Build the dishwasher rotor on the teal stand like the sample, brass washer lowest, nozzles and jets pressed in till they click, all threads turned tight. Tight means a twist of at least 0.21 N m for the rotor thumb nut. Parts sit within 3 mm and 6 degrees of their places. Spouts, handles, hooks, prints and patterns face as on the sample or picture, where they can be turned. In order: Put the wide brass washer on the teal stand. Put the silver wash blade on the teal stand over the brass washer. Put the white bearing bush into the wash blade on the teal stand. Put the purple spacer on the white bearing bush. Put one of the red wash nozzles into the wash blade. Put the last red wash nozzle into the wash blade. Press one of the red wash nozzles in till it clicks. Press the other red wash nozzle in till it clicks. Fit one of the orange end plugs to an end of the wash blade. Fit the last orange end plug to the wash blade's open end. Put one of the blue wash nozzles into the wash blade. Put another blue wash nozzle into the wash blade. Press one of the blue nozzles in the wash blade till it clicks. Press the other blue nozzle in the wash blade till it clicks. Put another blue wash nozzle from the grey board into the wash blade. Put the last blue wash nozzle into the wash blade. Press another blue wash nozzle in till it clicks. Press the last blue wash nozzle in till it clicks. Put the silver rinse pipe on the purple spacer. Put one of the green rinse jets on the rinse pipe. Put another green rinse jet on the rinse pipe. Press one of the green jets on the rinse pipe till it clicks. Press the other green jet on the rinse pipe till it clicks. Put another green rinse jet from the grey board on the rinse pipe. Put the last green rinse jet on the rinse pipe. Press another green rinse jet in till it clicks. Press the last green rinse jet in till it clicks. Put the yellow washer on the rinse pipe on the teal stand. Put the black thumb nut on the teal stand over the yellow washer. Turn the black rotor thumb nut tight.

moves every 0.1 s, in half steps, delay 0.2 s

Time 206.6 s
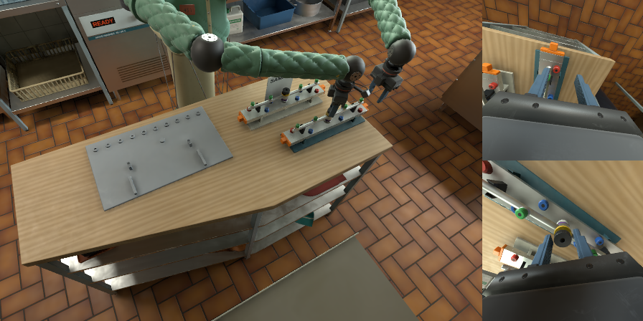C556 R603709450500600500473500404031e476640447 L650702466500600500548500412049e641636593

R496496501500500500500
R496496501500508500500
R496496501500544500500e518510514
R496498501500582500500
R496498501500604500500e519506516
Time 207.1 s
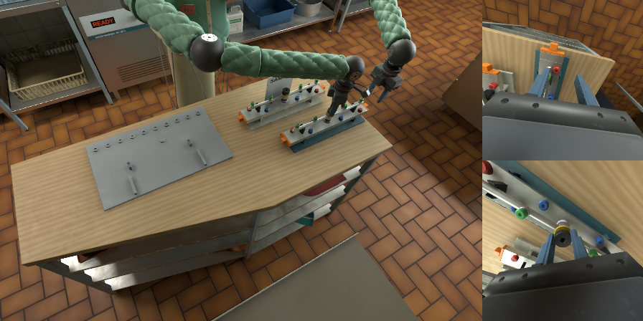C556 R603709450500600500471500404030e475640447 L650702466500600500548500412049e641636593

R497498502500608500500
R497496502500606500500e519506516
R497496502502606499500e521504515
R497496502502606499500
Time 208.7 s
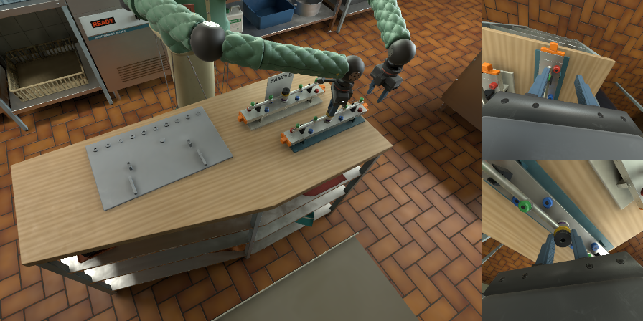C556 R602709450499600500519500598030e477631449 L650702466500600500548500412049e641636593

R502496499499608498500e520500517
R500496497499608498500
R500496497499608498500e520498517
R500496497499606498500
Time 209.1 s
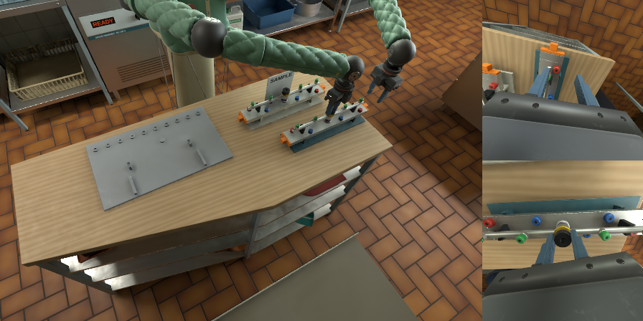C556 R602709450500600501584500555030e477627450 L650702466500600500548500412049e641636593

R500496497499608498500e521496519
R499496496499608498500
R498496497498606501500e524498522
R498496497498606501500e525496524
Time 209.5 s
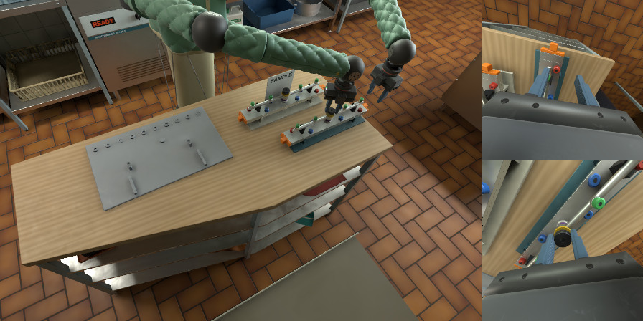C556 R603709450500600501598500479030e478623452 L650702466500600500548500412049e641635593

R498496497500604500500
R496496498500584500500e521502519
R496496498500564500500
R496496498500534500500
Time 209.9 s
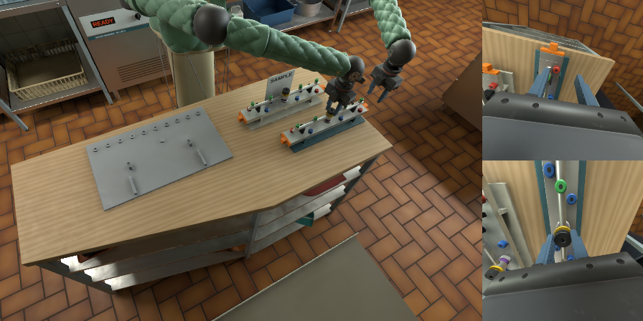C556 R603709450500600500556500417030e479619454 L650702466500600500548500412049e641635592

R496496498500512500500
hold
hold
R496496498500498500513
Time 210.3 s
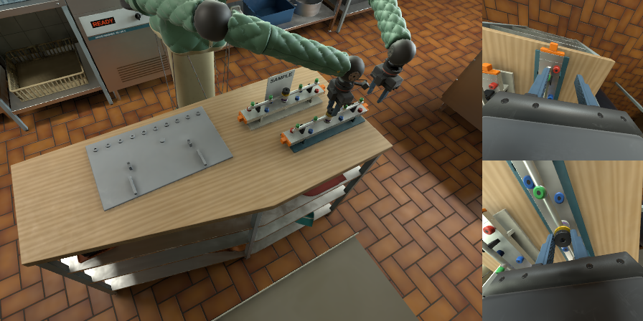C556 R603709450501600500529500404030e480617455 L650702466500600500548500412049e641635593

hold
hold
hold
R497496502500492500500
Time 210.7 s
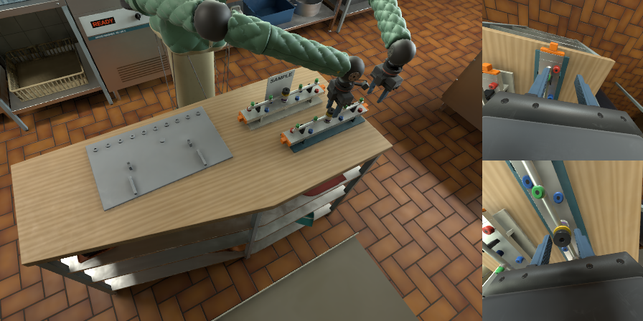C556 R603709449500600500529500404043e480617455 L650702466500600500548500412049e641635593

R498496504498456501500e516530508
R497496502498416501500
R497496502500398500500e512544499
R496498501500396500500
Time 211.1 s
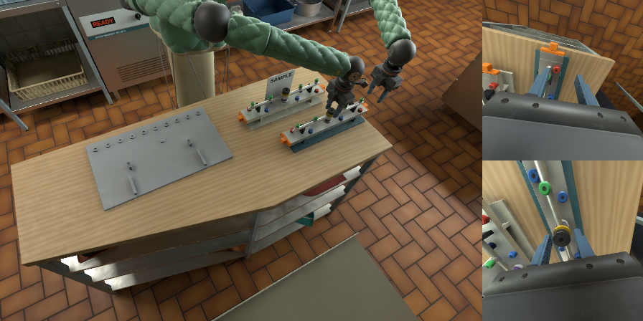C556 R603709450500600500550500413043e480617455 L650702466500600500548500412049e641635593

R496496501500392500500e511540502
R496498501500394500500
R498496501500394500500e512542503
R498498501500394500500
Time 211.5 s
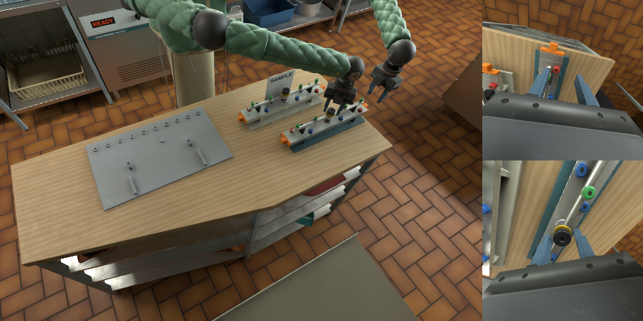C556 R603709450500600500597500474043e478622452 L650702466500600500548500412049e641635593

R497496502500392500500e514538505
R496498501500392500500
R497496502500390500500e516532508
R497498502500392500500
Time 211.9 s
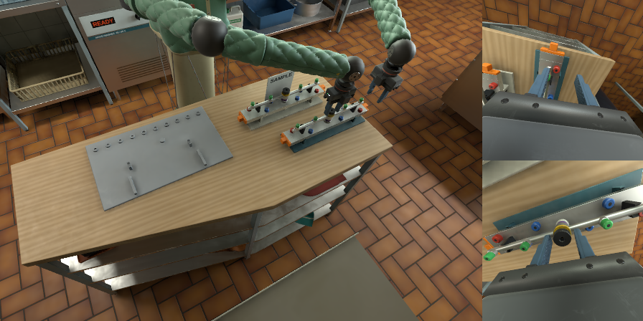C556 R603709450500600500587500550043e477627450 L650702466500600500548500412049e641635593

R498496501499394498500e516530508
R497498500500392500500
R496496501500394500500e516534508
R497496502500392500500
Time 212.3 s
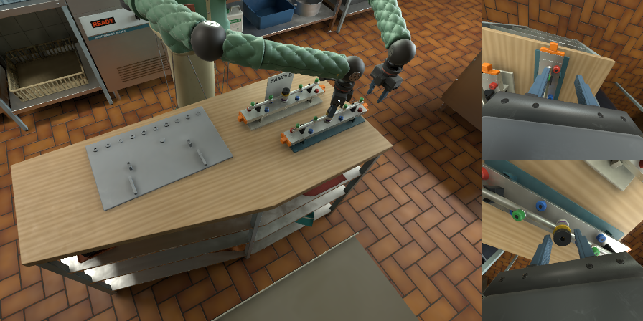C556 R603709450500600500525500597043e477630449 L650702466500600500548500412049e641636593

R498496501499390498500e517530510
R497498502500394500500
R496496501500392500500e518526511
R496496501499394498500
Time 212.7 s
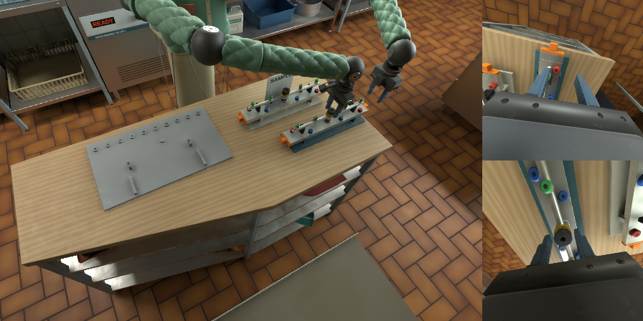C556 R603709450500600500448500585043e476634448 L650702466500600500548500412049e641636593

R498496501499394498500e517520513
R497498502500394500500
R497496502498392501500
R497496500499394498500e515522511
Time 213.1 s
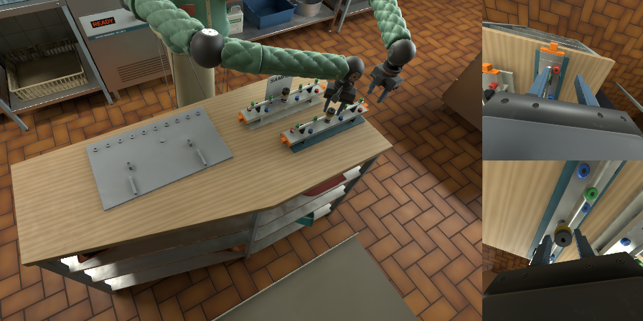C556 R603709450500600500403500523043e476636448 L650702466500600500548500412049e641636593

R497496502499392498500
R497496502500392500500e517524513
R497498502500392500500
R498496501500396500500e518520514
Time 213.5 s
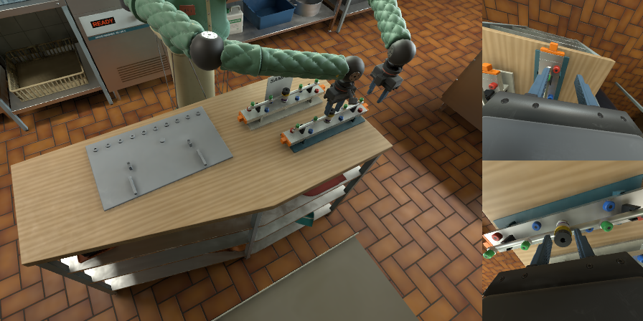C556 R603709450500600500415500447043e475638447 L650702466500600500548500412049e641636593

R497498502500414500500
R498496501499438498500
R496498501499468498500
R496496501500488500500
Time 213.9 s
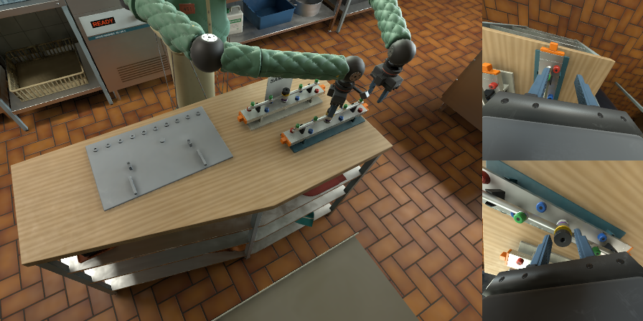C556 R603709450500600500468500405043e476640447 L650702466500600500548500412049e641635593

hold
R498496504500500500460
R498496501500502500460
R498496501500502500460
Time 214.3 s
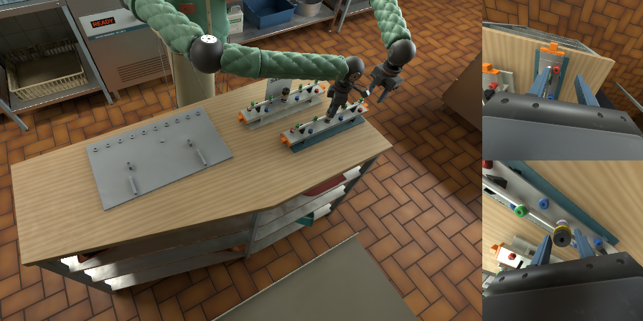C556 R603709450500600500477500403043e475641447 L650702466500600500548500412049e641635593

R497496500500500500490
R497496500500508500490
R497496500500544500490e519504516
R497496500500584500500
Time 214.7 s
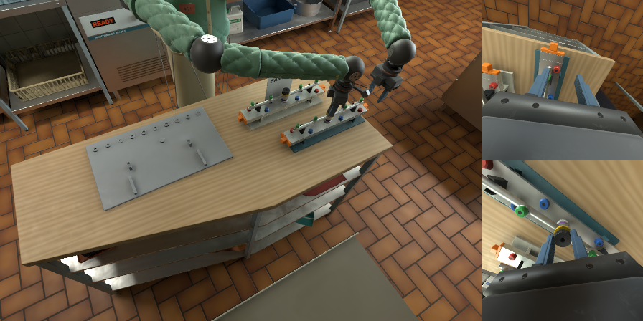C556 R603709450500600500477500403030e476641447 L650702466500600500548500412049e641635593

R497496500500602500500e519502516
R497496500500606500500
R498496501500608500500e519506516
R498496501500608500500
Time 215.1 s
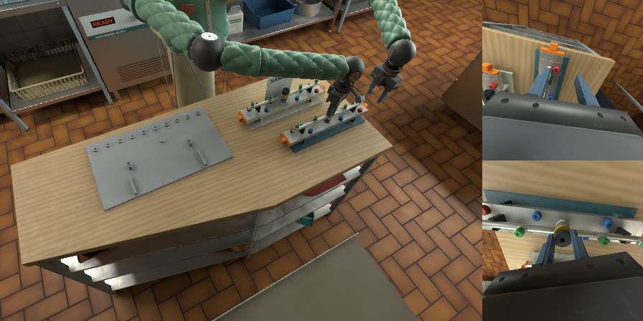C556 R603709450500600500426500433030e476639447 L650702466500600500548500412049e641636593

R498496501500608500500e520500517
R498496501500608500500
R498496501500606500500
R498496501500606500500e519502516
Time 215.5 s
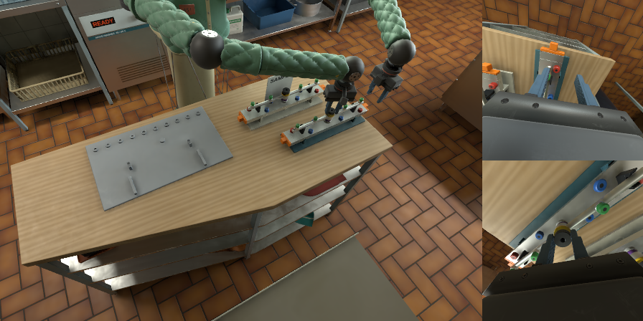C556 R603709450500600500400500506030e476637448 L650702466500600500548500412049e641636593

R498496501500610500500
R498496501500610500500
R500496500500608500500e523504518
R500496500500610500500
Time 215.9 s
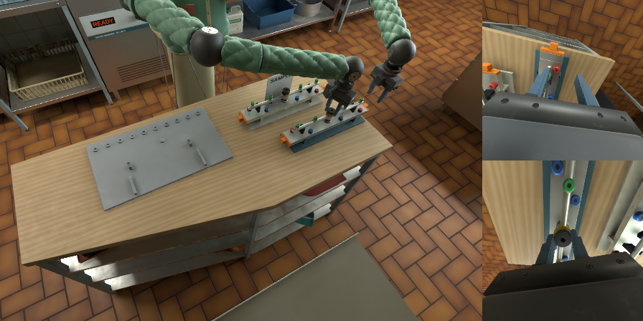C556 R602709450500600500433500574030e476635448 L650702466500600500548500412049e641636593

R500496500500608500500e520502517
R500496500500608500500
R500496500499610498500e520498517
R502496499499610498500
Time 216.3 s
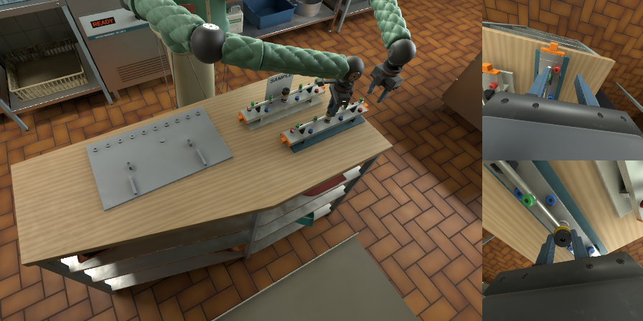C556 R602709450500600500505500600030e476632449 L650702466500600500548500412049e641635593

R502496499499608498500e520502517
R502496499499610498500e521496519
R502496499499608498500
R500496497499606498500e520500517
